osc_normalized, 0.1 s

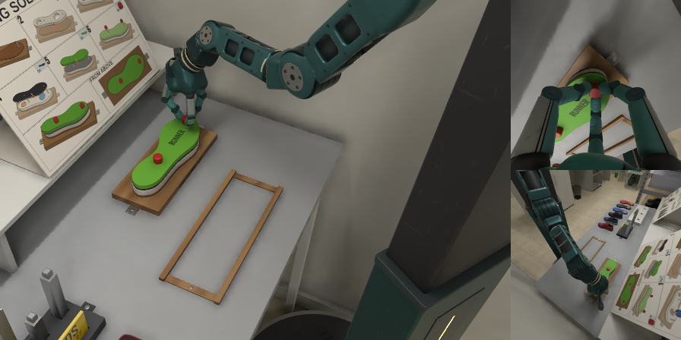R 554 121 76, 0 0 -100, -72 -70 0, 15, tips 0 -17 151, 12 7 151, -14 8 152. Base. Camera -366 593 934, 57 -43 -71, -54 -84 8

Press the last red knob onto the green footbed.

[0.000, 0.000, -0.006, 0.000, 0.000, 0.000, 0.97, 0.000, -0.088, 0.037, 0.094, 0.056, 0.063, -0.100, 0.063, 0.063, 0.000, 0.000, 0.000]
